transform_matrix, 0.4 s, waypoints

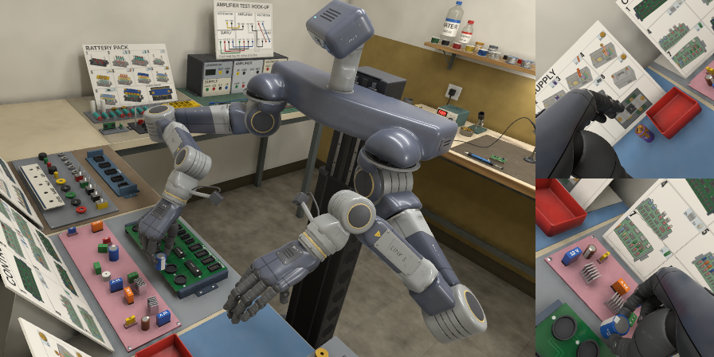R 471 -79 83, 0 0 -100, 97 26 0, 11, tips 15 28 124, 16 62 125, 7 44 68, -10 40 61, -21 40 55. L 440 235 192, 19 -4 -98, -96 20 -20, 96, tips 15 12 123, 21 -106 124, 4 -106 125, -13 -107 122, -28 -104 102. Base. Camera 832 599 741, -62 -62 -48, -75 64 14
right matrix: -0.262 0.965 0.000 0.471 0.965 0.262 -0.004 -0.079 -0.003 -0.001 -1.000 0.083; gripper: 0.011; thumb: 0.015 0.028 0.124; index: 0.016 0.062 0.125; middle: 0.007 0.044 0.068; ring: -0.010 0.040 0.061; little: -0.021 0.040 0.055
left matrix: -0.202 -0.961 0.192 0.440 -0.979 0.198 -0.040 0.235 0.000 -0.196 -0.981 0.192; gripper: 0.096; thumb: 0.015 0.012 0.123; index: 0.021 -0.106 0.124; middle: 0.004 -0.106 0.125; ring: -0.013 -0.107 0.122; little: -0.028 -0.104 0.102
base: 0.000 0.000 0.000

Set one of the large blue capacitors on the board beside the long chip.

right matrix: -0.262 0.965 -0.004 0.439 0.965 0.262 -0.004 -0.036 -0.002 -0.005 -1.000 0.068; gripper: 0.000; thumb: 0.016 0.039 0.121; index: 0.017 0.052 0.122; middle: 0.007 0.044 0.064; ring: -0.010 0.041 0.057; little: -0.021 0.041 0.053
left matrix: -0.202 -0.961 0.192 0.441 -0.979 0.198 -0.040 0.235 0.000 -0.196 -0.981 0.191
